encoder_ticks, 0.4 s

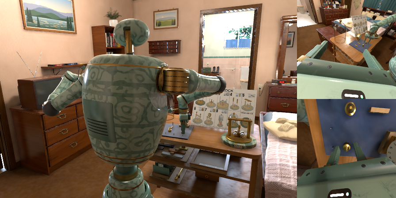R joints 90 19 -113 88 -118 76 -70, 477 -83 31, 0 0 -100, 86 51 0, 42. L joints -38 35 78 123 -78 91 -85, 277 454 331, 77 -59 -26, -63 -77 -11, 110. Torso joints 320. Base. Camera -656 -623 537, 79 57 -23, 58 -82 -2
3071,2266,764,3045,700,2916,1248,42,1617,2443,2938,3444,1155,3079,1079,110,320,0,0,2048

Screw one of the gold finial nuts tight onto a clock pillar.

3060,2262,761,3034,696,2906,1249,42,1617,2443,2938,3443,1155,3079,1079,110,320,0,0,2048
